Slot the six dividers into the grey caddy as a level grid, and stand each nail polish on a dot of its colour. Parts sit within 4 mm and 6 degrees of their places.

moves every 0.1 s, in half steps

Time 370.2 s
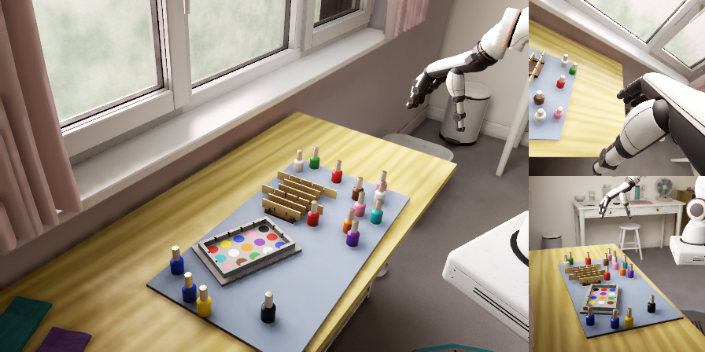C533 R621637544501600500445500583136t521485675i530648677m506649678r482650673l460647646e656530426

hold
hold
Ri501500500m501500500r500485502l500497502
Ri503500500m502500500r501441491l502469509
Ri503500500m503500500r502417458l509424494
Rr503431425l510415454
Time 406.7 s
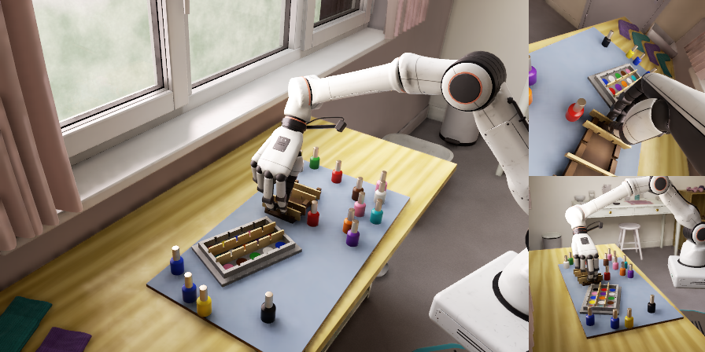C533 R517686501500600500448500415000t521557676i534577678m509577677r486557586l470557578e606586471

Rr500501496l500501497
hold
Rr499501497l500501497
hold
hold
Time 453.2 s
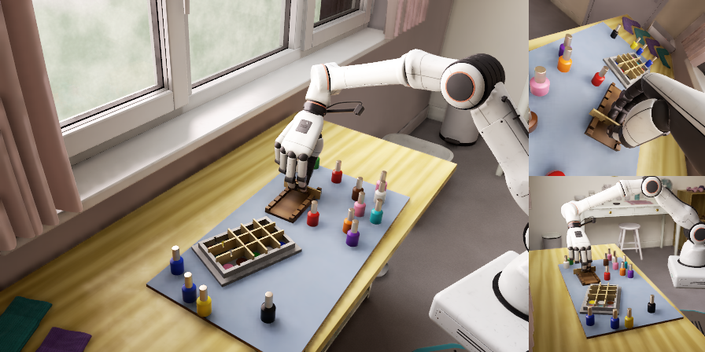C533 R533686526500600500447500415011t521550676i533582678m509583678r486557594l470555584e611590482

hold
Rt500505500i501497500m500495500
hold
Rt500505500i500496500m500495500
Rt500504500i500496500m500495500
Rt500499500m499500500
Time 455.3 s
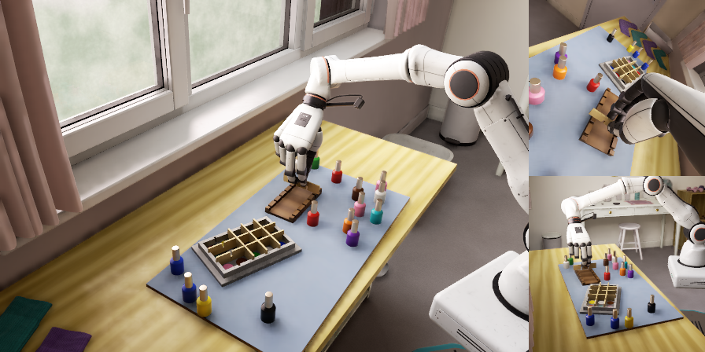C533 R531679523501600500446500416000t521557676i533577678m509577678r486559581l469559573e612587479

R452470428499514502500
R445482420499514502500
R443488416499514502500
R443492416498516503500
R444494418498516503500
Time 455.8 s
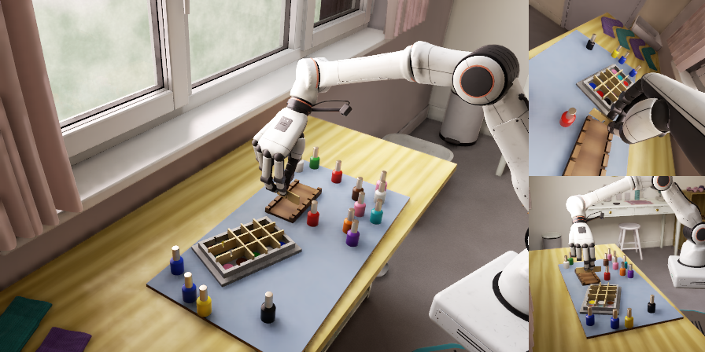C533 R516674502500600498435499424000t521557676i533577678m508576678r486560580l469560572e611581468

R443496416498516503500
R443498416498516503500
R443498416496516505500
R444498418498514506500
R444500418498514503500
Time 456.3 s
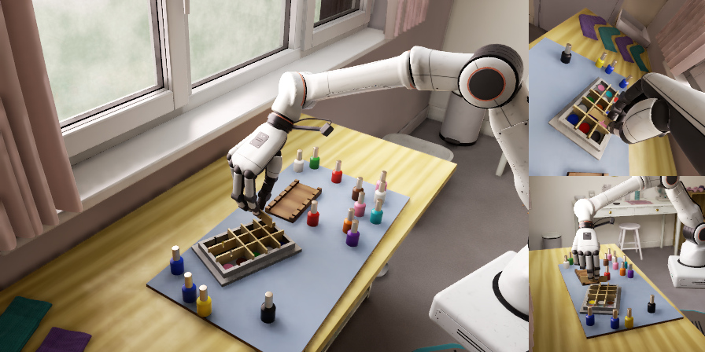C533 R500674480499600496425497434000t521557676i533577678m508576678r486560580l469560572e608578459

R444500418498516503500
R448502423498514503500
R455502433499512504500
R465504451499510504500t501518494r500501499
R478506466498506503500
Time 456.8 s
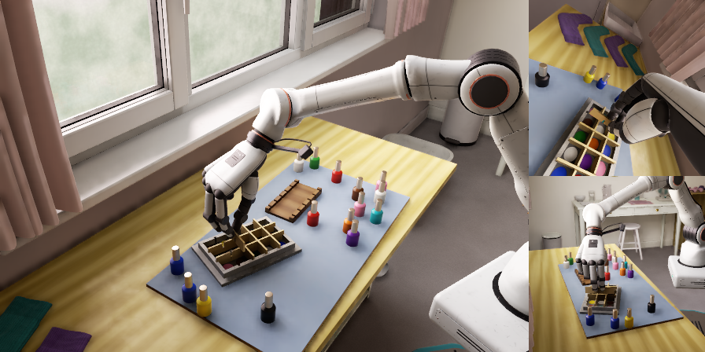C533 R486675461498600495417495444000t521557676i533577678m508576678r486560580l469560572e604579452

R489506482499504502500
hold
hold
R502498501500500503500
hold
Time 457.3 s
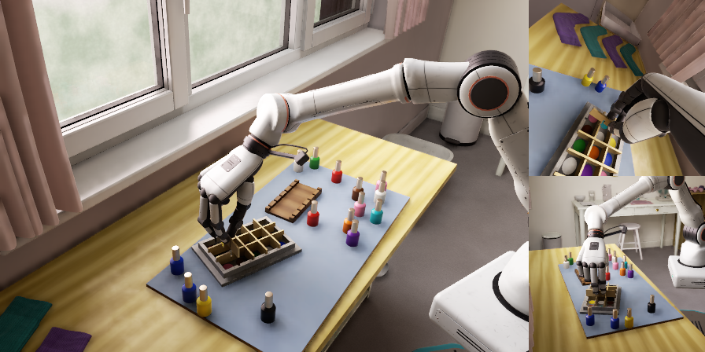C533 R484676459497600495416495445000t521557677i533577678m508576678r486561579l469560572e604579451

R503498500
R503500500500496500500
R503504500500490500500
R503510500498490499500
R502508501
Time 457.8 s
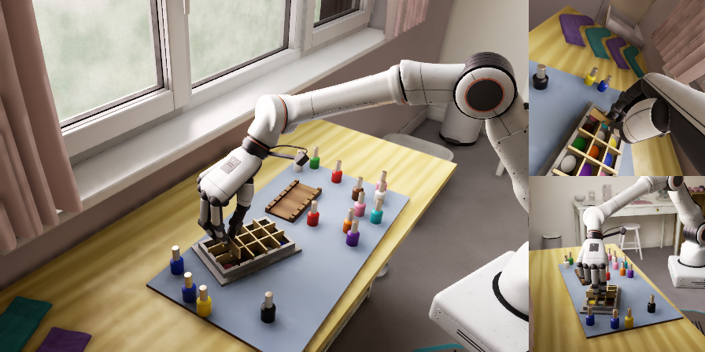C533 R484677459497600494419495441000t521557677i533577678m508576678r486561579l469560572e602580452

R502508501
R501510498
R501510498
R503508500498500499500
R503508500
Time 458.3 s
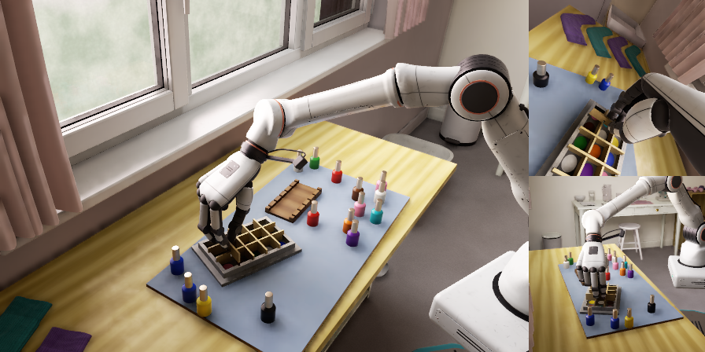C533 R484680459498600494420495441000t521557676i533577678m508576678r486561579l469560572e601582452

R503510500502500501500
R504508498506500505500
R505506496506500505500t500518493
hold
R503502500502500501500
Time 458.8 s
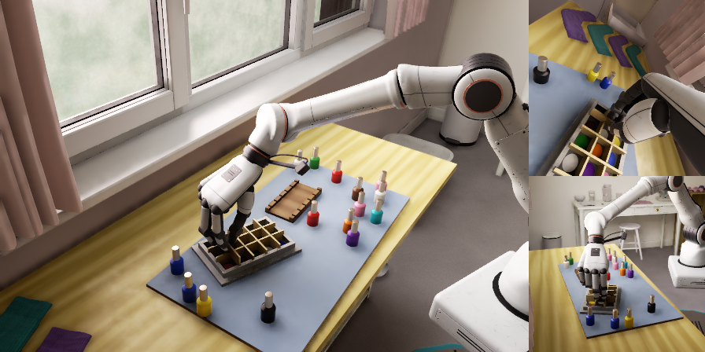C533 R484682458496600497420494441000t521557676i533577678m508576678r486561579l469560572e602581451

hold
hold
R502502501498500499500
R502504501495500496500
R500506503494500495500
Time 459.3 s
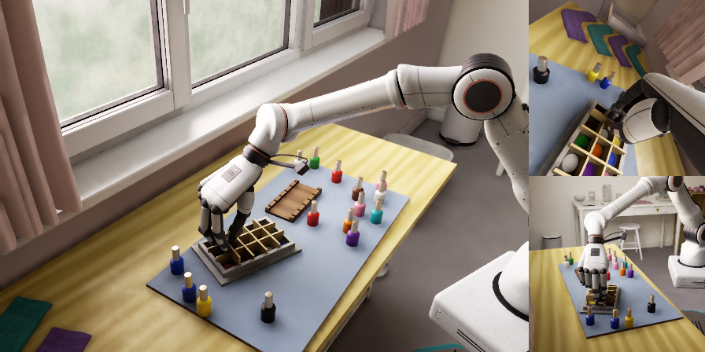C533 R484682458496600496420494441000t521557676i533577678m508576678r486561579l469560572e601581452

R503506502
hold
R503506500498500499500
hold
hold
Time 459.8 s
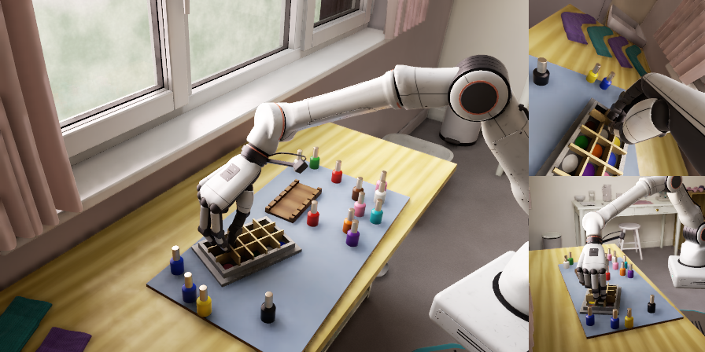C533 R484682459497600494420494441000t521557676i533577678m508575677r486561579l469560572e600582452

R503498500500500500500
hold
hold
hold
R503498500
hold
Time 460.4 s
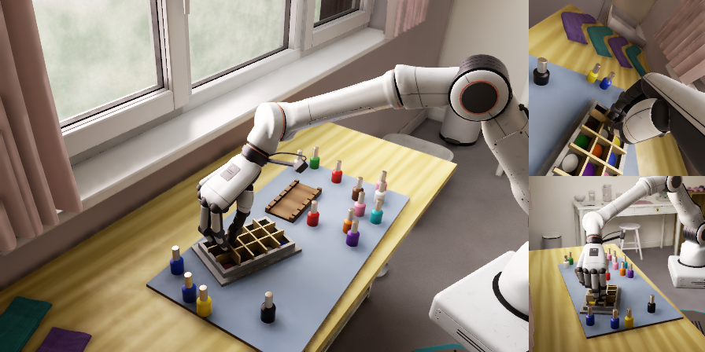C533 R484682459497600494420494441000t521557676i533577678m508576678r486561579l469560572e601582452

hold
hold
hold
hold
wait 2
Rt500515495i499493497m500491496
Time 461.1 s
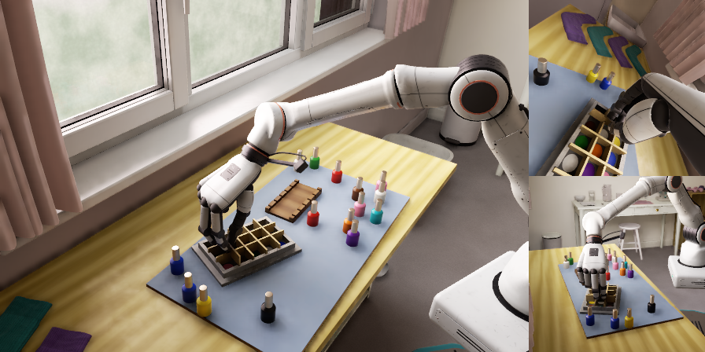C533 R484682459497600494420494441000t521557676i533577678m508576678r486561579l469560572e601582452

Rt500506498i500497499m500496498l499500500
Rt500499500i500501500m500501500r501500500
Rt500499500
Rt500499500i499502500m500502500r499500500l501500500
Rt500498500i500502500m500503500r499500500
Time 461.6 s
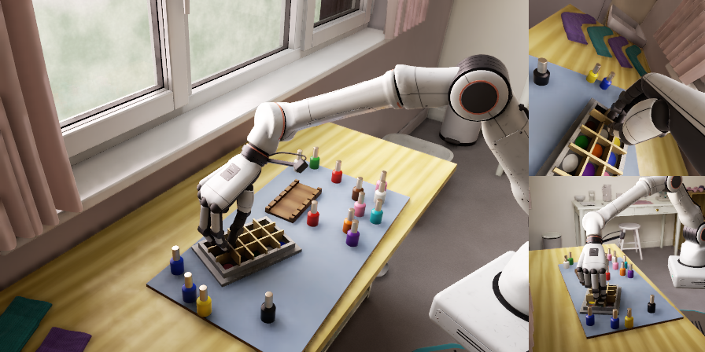C533 R484682459497600494420494441003t521554677i533579678m508578678r486560579l468560572e601582452

Rt500497500i500504500m500504500
Ri500502500m499504500
Rm499504501
hold
R503496500m500501501
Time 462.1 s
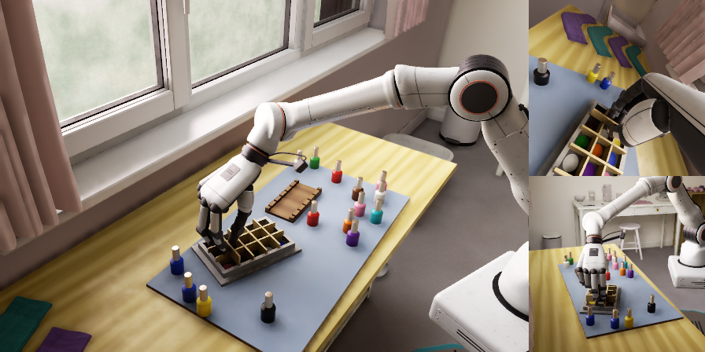C533 R484682459497600494420494441009t521552677i533582678m507582678r486560579l468560572e601582452

R503490500m501500500
R503484500
R506474505502502497500t500499500m501500500r500500504l501499502
R510470510508506496500r500498505l502496505
R513482510510506497500i500501500r500497510l501497509
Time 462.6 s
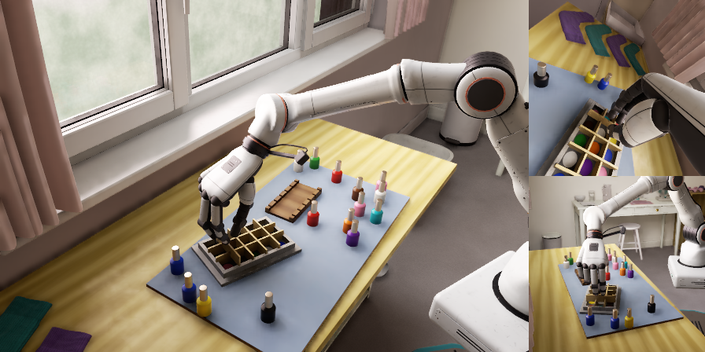C533 R486677460499600497418497443010t521551677i533582678m508582678r486559584l469557576e603580451

R514500508508506496500l500499505
R510514507r500500505l500500503
R505518504503502500500r500500503l501500502
R503518500r500500503
R501516498i501500500l501500502
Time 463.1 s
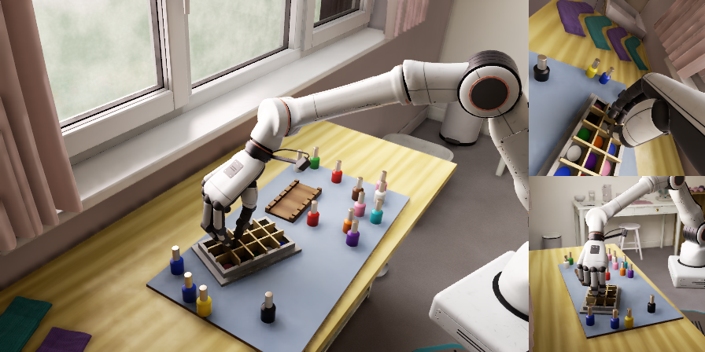C533 R487681461500600500417500445010t521551677i533582678m508582678r486557592l470556582e603579451

R503514500m501501500r500500502l500500502
R503508500
R503506500t501499500l500499502
Rl501499501
R503506500
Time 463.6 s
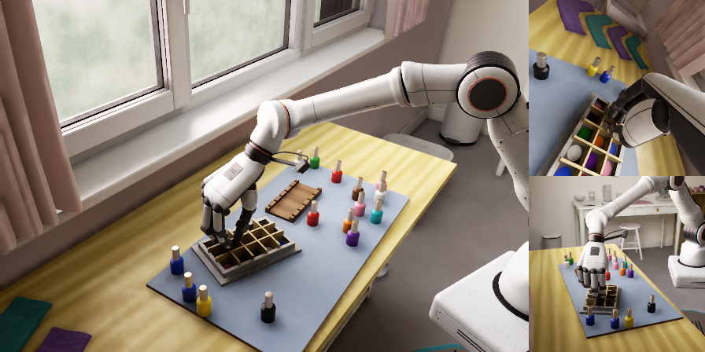C533 R487682461500600501417501445010t521551676i534582678m509582678r486557594l470555585e603579451

Rt501498501
Rt501496501i499503501m499502500
R501492498t501489501i500509501m499509500
R498474496t501484500i500513500m500511500
R475452486499504502500
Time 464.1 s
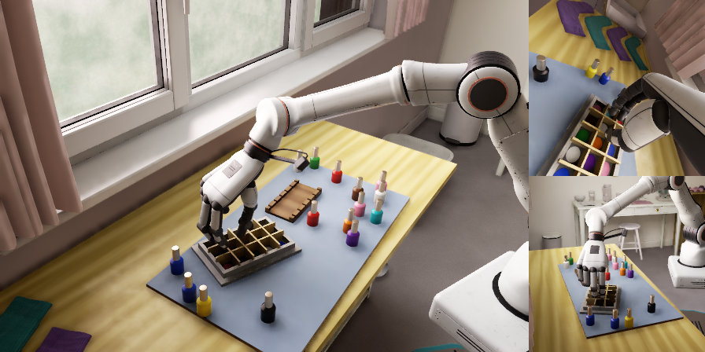C533 R486678461500600500417501445032t522539677i534593678m509592678r486557594l470555584e603579450

R449438474500508500500t499496500i500504500
R425450463500512500500t499502500
R411468455502514501500i500499500
R411486455502514501500i500499500
R420496460500512503500
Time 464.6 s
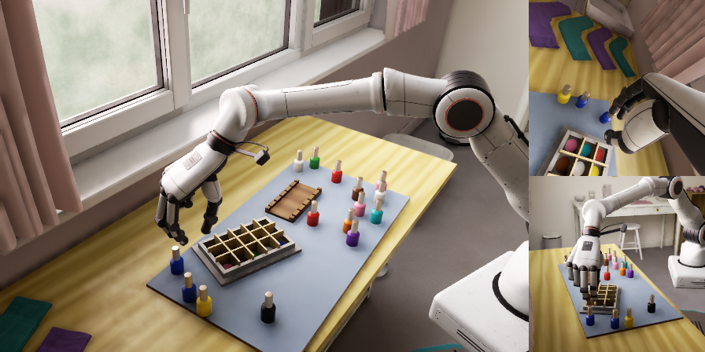C533 R464670451502600501411502455034t521539677i534594678m509594678r486557594l470555584e593588447

R442502471499508504500
R463506482499506504500
R483504492
hold
hold
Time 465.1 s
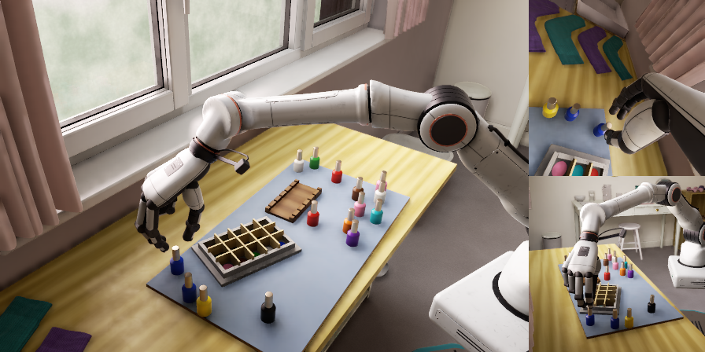C533 R457671447500600500409500458034t521539677i534594678m509594678r486557594l470555584e586594446

R503498500
Rt500501500i500498500m500498500
R502510501t500505500i500494500m500495500
R502524501m500495500
R502534501t500504500i500494500m500495500
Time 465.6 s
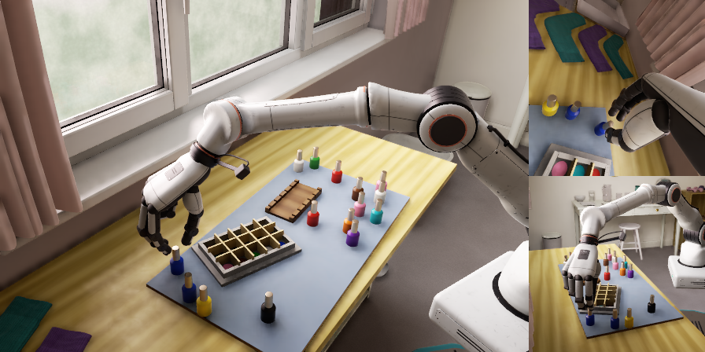C533 R457675447500600500409500458024t521543677i534588678m509589678r486557594l470555584e586595446

R503532500t500504500i500494500m500495500
R503524500t500504500i500494500m500495500
R503512500t500504500i500494500m500494500
Rt500504500i500494500m500494500
Rt500504500i500494500m500494500
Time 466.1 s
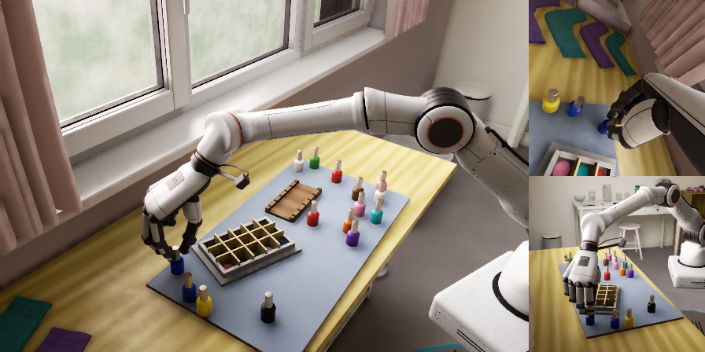C533 R457680448500600500409500458010t522549677i534580679m509580678r486557594l470555584e585595446

Rt500504500i500493500m500494500
Rt500499500i500499499m500494500
Rt500505499i499496499m500498499
Rt501511497i498495498m499498498r500500496l500501497
Rt501513496l501500496
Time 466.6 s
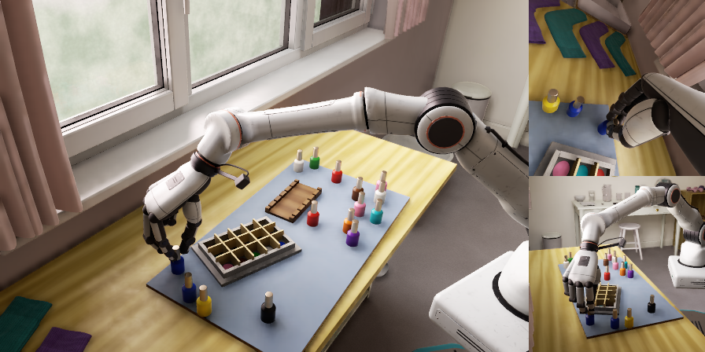C533 R457680448500600500409500458005t521550677i534577679m509577678r486557592l470556583e585595446

Rt501512497i499493498m500495498r500500496l501501496
Rr500500496l501501496
Rm500494497r500500496
Rr500501496l500501497
R503484500t502511497r500501496l500501497
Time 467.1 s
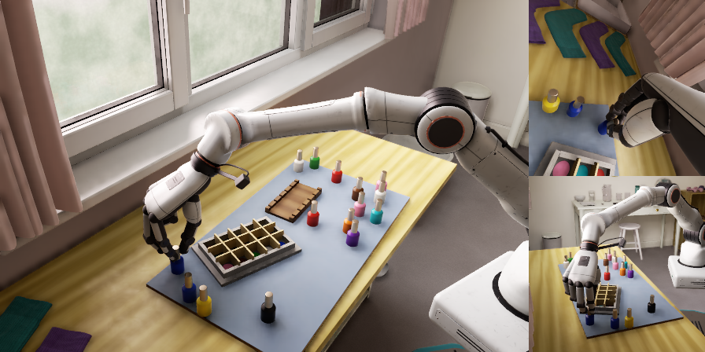C533 R457679448500600500409500458004t521551677i535576679m509577678r486558586l470557577e585595446

R507468500500502500500
R525448507502508501500r499501496l500501497
R551438516500514500500l500501497
R573442526500520500500t502513496i497493497r499501497
R590460531501526498500t502514496i497492497m499494498r500502498
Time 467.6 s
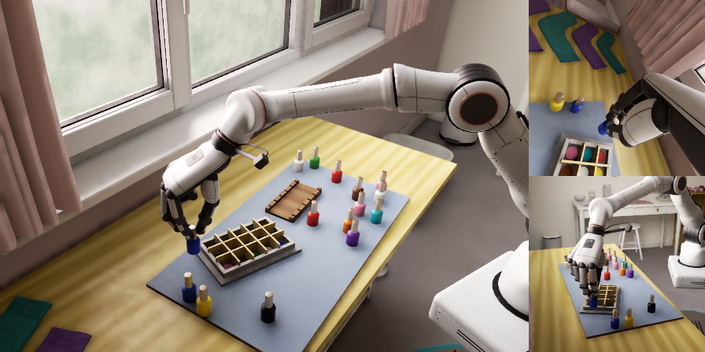C533 R469667452499600500405499470004t521551677i534576679m509577678r486559581l469559573e596583445

R599478532501530498500t502515495m499494497l500501499
R600488533501530498500r500502499
R605494534500530497500i498491497
R603498533500528497500
R602502535502528497500
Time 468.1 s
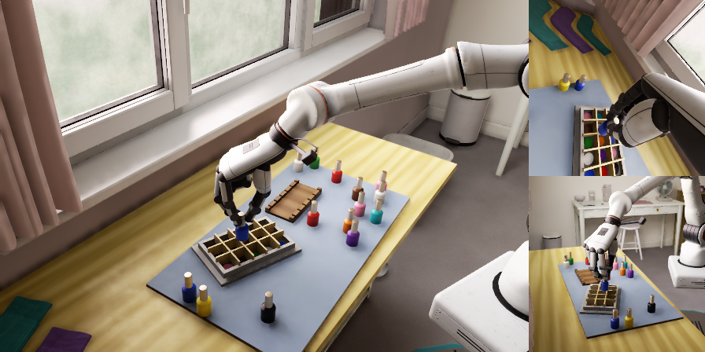C533 R495664461499600500400499498003t521552676i535576679m508576678r486561579l469560572e622567441

R602504535502530497500
R591506532501526496500
R577508528501522496500
R555514520502516497500
R534514511501510498500
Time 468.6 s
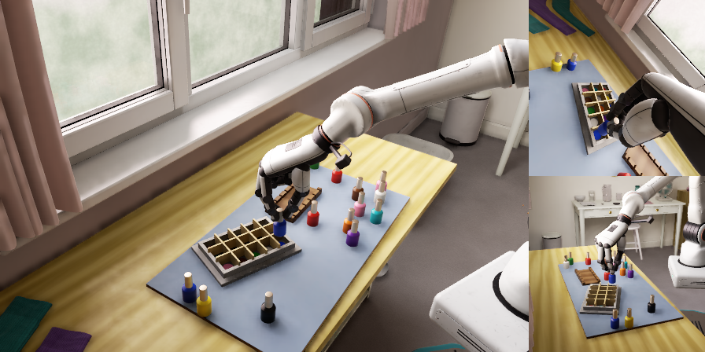C533 R515667468499600500402499518003t521552676i535576679m508576678r486561579l469560572e640562437

R516510505i497490496
R508504503t502512496i497491496m500495498
Rt501511497
R502498501501500498500t501510497i498492497m500496498
hold
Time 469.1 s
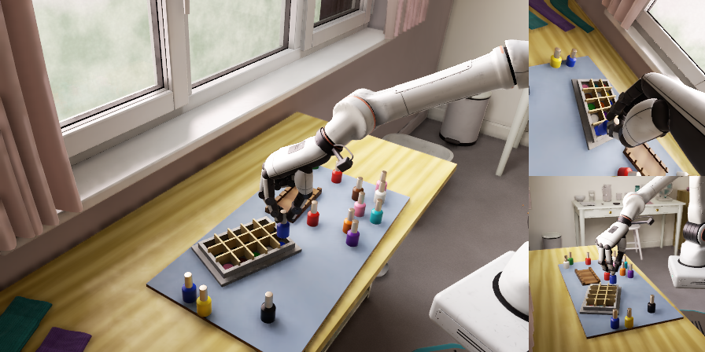C533 R516668468500600501402500519004t521551676i534576679m508576678r486561579l469560572e641562437

hold
hold
R502502501
R503506502
R504508501
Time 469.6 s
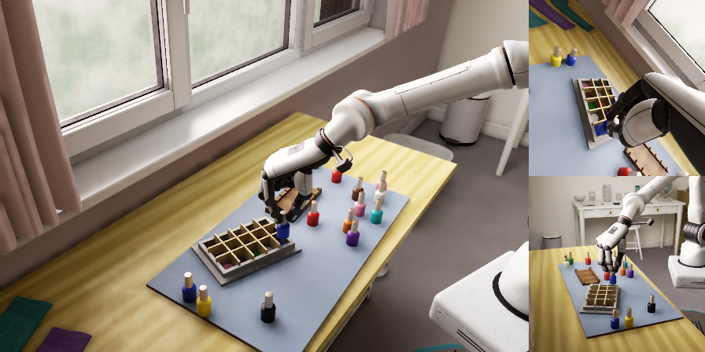C533 R517669468500600501402500519004t521551676i535576679m508576678r486561579l469560572e640562437

R503504500
R502502501
R502504501
R500506500
R497506500
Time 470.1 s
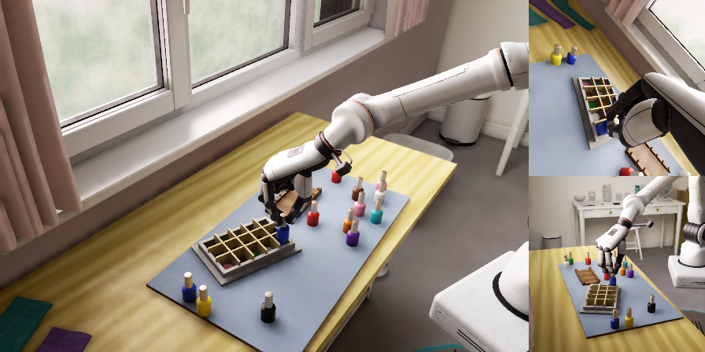C533 R516671468500600501402500519004t521551676i535576679m508576678r486561579l469560572e639562437

R494506501
R496508502
R500510500
R503510500t502510497m500497499
R503508500
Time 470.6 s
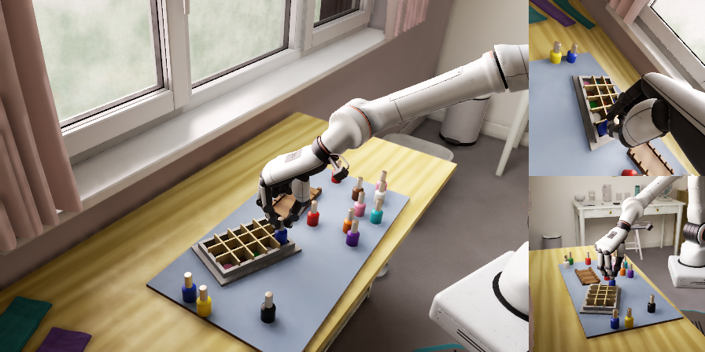C533 R515674469500600501402500519004t521551676i535576679m508576678r486561579l469560572e637562438

R504508501
R504510501
R503510500
R503508500
R503504500
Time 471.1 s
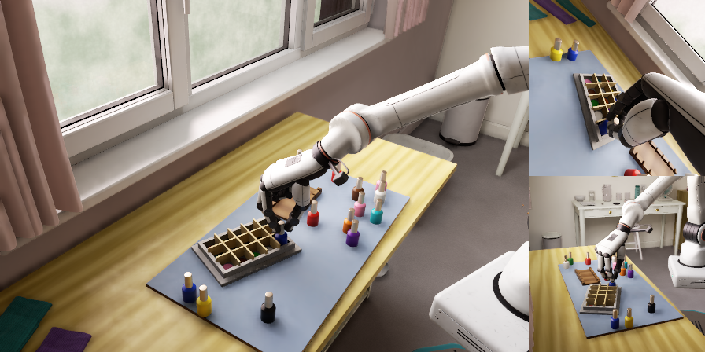C533 R516676469500600501402500519004t521551676i535576679m508577678r486561579l469560572e636562438

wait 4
R503500500
hold
hold
hold
R502500501500502500500t501505499i499496499m500498500
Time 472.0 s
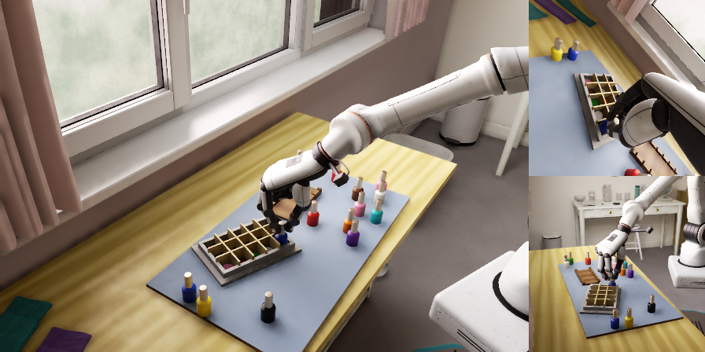C533 R516677468500600501402500519004t521551676i535576679m508576678r486561579l469560572e636562438

R502500501500506500500t500499500i500501500m500501500
R502500501500506500500
R503500500500504500500t500499500i500502500m500502500
Rt500498500i500502500m500503500
R502492501500502500500t500497500i500503500m500504500
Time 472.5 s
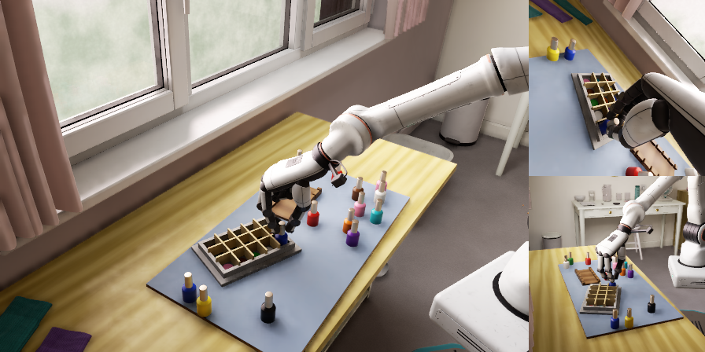C533 R516677469500600501403500523009t521549677i535579679m508579678r486561579l469560572e637562438

R502476501t500491500i499514500m500511500r500499502l500499502
R502462504t500489500i499517500m500514500r500497509l501497507
R509458532t500492500i499511499r500498506l502495507
R515464566t500498500r500499504l501498507
R517474593497498500500r500498505
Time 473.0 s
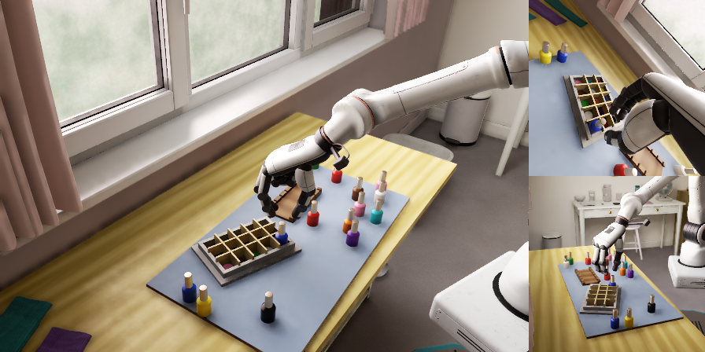C533 R517668476500600501403500524034t521538677i534594678m508594678r486558587l470555580e640562438

R520486606l500501504
R521494609500498500500r500498504
R522496607r500500503
R523498608r500501502l501499501
R523498608r500501502
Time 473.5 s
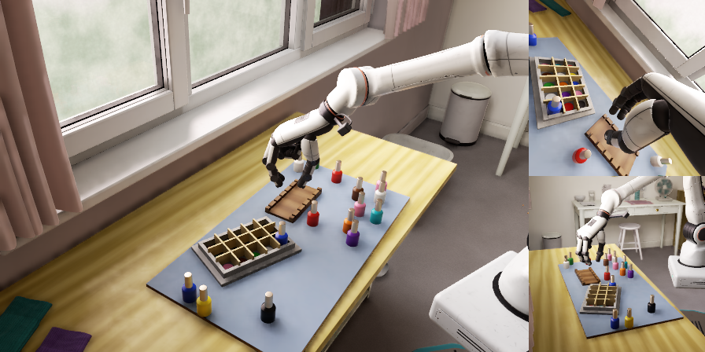C533 R523667505500600500402500522034t521539677i534594678m508594678r486556593l470556584e635564446

R522498607503498500500
R522498607
R522500607
R522502610500500500500
R521502609
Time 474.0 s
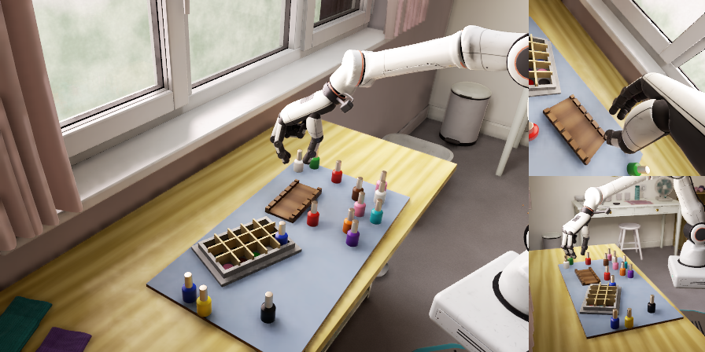C533 R528667534501600499402501521034t521539677i534594678m508594678r486557594l470555584e628569460

R521504604502498501500
R520508593
R518510579
R512512554
R509512532
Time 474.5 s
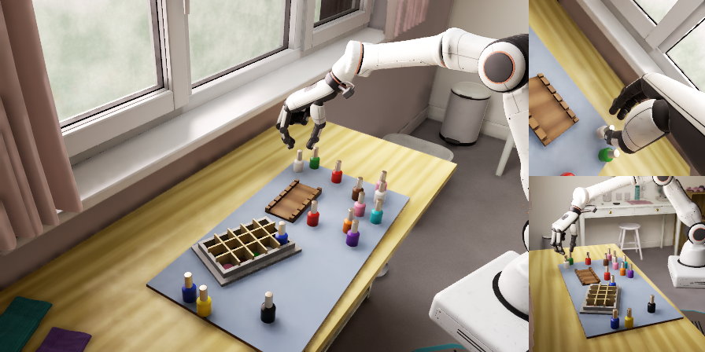C533 R533670557500600499402501519034t521539677i534594678m508594678r486557594l470555584e624577475

R505508514
hold
hold
hold
hold
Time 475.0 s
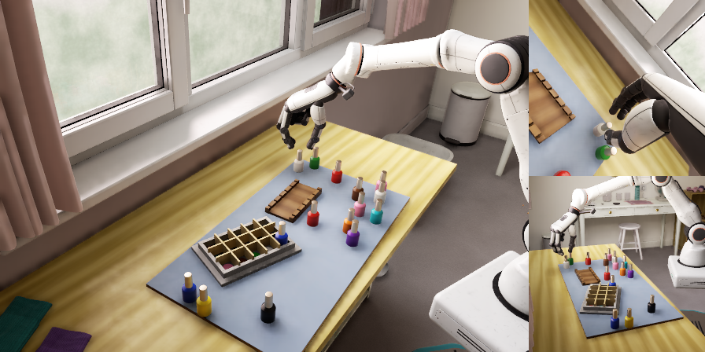C533 R533671559500600500402500520034t521539677i534594678m508594678r486557594l470555584e624578476

hold
hold
R501496498
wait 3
R501512498t500506500i500496500m500495500
R501526498
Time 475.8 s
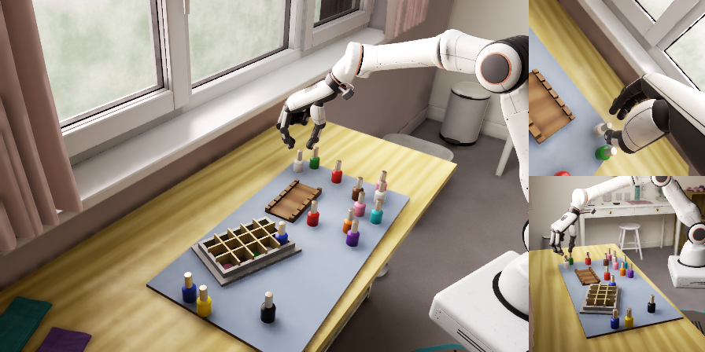C533 R533672559500600500402500520031t521540677i534593678m508593678r486557594l470555584e624578476

R503534500t500505500i500496500m500495500
R503532500t500505500i500496500m500495500
R503522500t500505500i500496500m500495500
R500510500t500505500i500496500m500495500
Rt500505500i500496500m500495500
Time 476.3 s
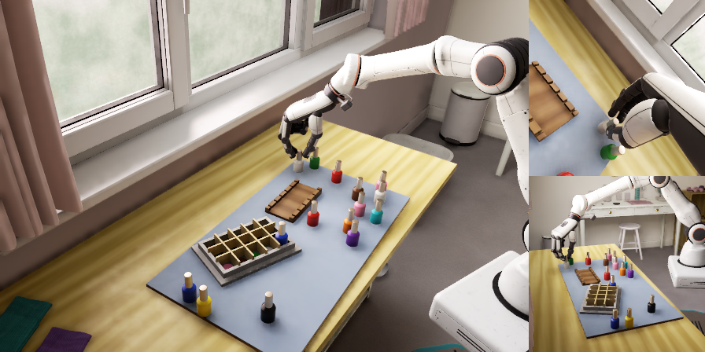C533 R533679559500600500402500520015t521549677i534586678m508584678r486557594l470555584e623580477

Rt500505500i500496500m501495500
Rt500505500i500496500m501495500
Rt500502500i500495500m500495500
Rt500502499i500499500m500499499
Rt501508497i499499499m499497498r500501499l500500499
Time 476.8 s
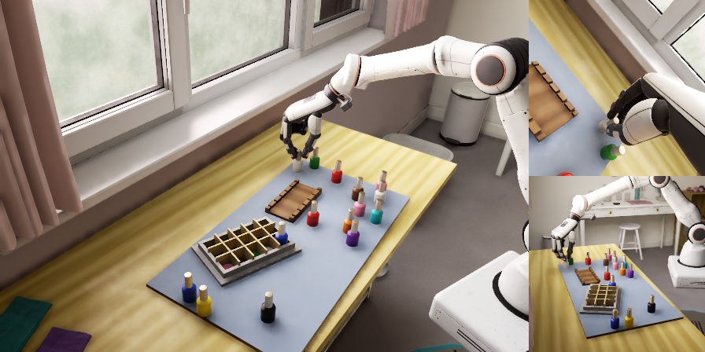C533 R533679559500600500402500520007t521551677i534581678m509579679r486557594l470555584e623580477

Rt501514495i499497498m499496497r500500496l500500496
Rt501515495i499494498m499493497l501501496
Rt501511497m500495498r500500496l501501496
Rt500507498i499494498m500497499r500500496l501501496
R503496500r500500496
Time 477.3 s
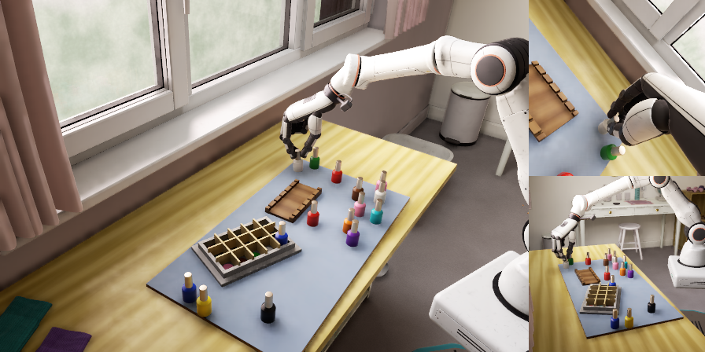C533 R533679559500600500402500520004t522555676i534583678m508578677r486557588l470556579e623580477

R503480500i498494498r499501496l500501497
R501460498r499501496l500501497
R501430498t501509498r500501496l500501497
R501410496t501508498r500501496l500501497
R500394493
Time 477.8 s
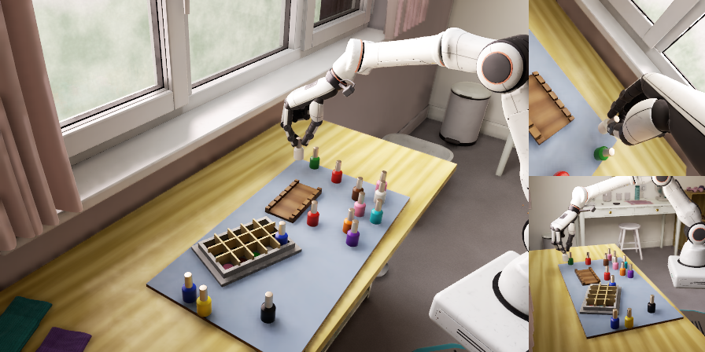C533 R533666559500600500402500520004t521555676i534583678m508578677r486558582l469558574e625577475

R498396483t501510497i499493498r499502498l500501498
R491422456501500498500t501511496i499492497m500496498l500501499
R481456425501498496500t501512496r499502499
R475482403502498494500i498491497m500495498r500502499
R475494398
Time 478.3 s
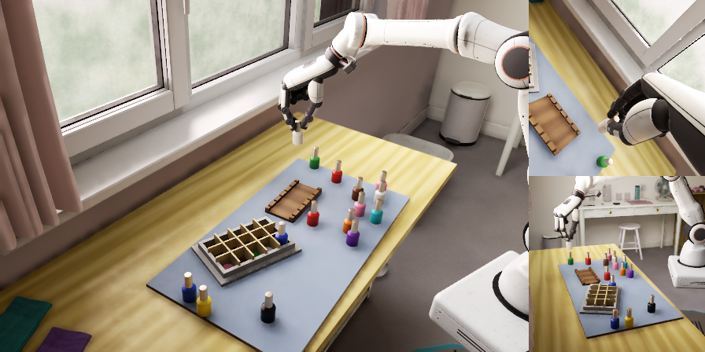C533 R529649545502600502402502519003t521555676i534582678m508578677r486560580l469559572e628571464

R474498392502500497500
R474498392502500497500
R474498392501500496500
R474498395501500496500
R473498394501500496500
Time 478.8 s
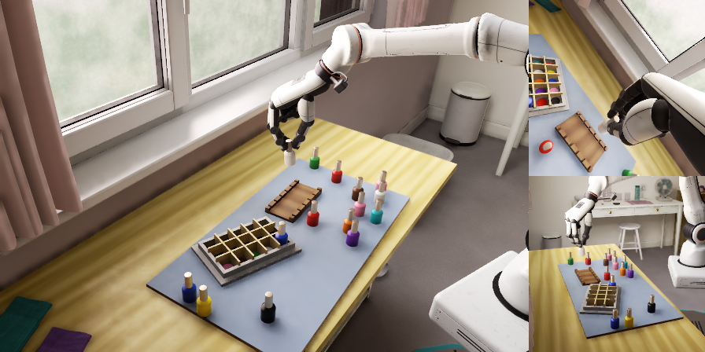C533 R521649516506600504402505520003t521555676i534582678m508577677r486561579l469559572e632565449

R474496392502500497500
R475498393502498497500
R474498392501498496500
R473498394501500496500
R474496395502500497500
